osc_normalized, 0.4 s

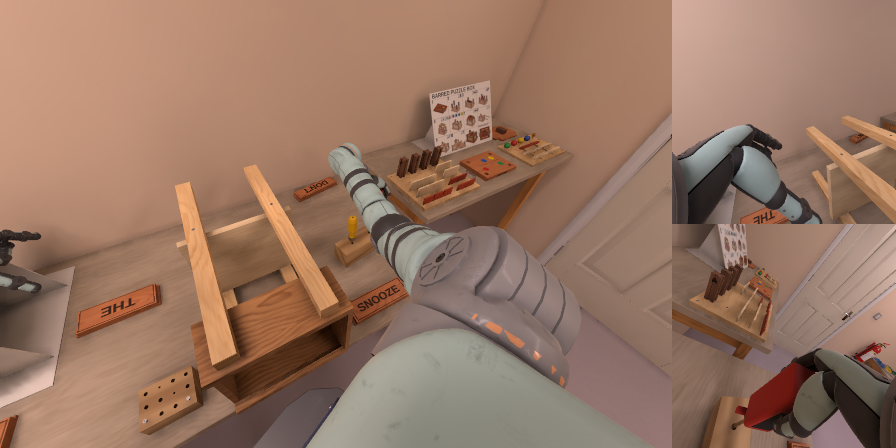R 389 -658 950, 4 -10 -99, -70 -71 4, 34, tips -3 17 102, 20 61 105, 6 67 106. L 548 46 1188, -6 -60 -79, -95 29 -15, 60, tips 13 10 103, 13 -88 104, 5 -36 62. Base. Head -50 45. Camera 57 -64 1511, 44 -54 -72, -76 -65 2

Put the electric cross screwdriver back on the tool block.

[0.001, 0.003, -0.192, 0.000, 0.000, 0.000, 0.53, 0.000, 0.000, 0.000, 0.000, 0.000, 0.000, 0.000, 0.000, 0.000, 0.000, 0.000, 0.000, 0.000, 0.000, 0.000, -0.49, 0.000, 0.000, 0.000, 0.000, 0.000, 0.000, 0.000, 0.000, 0.000, 0.000, 0.000, 0.000, 0.000, 0.000]
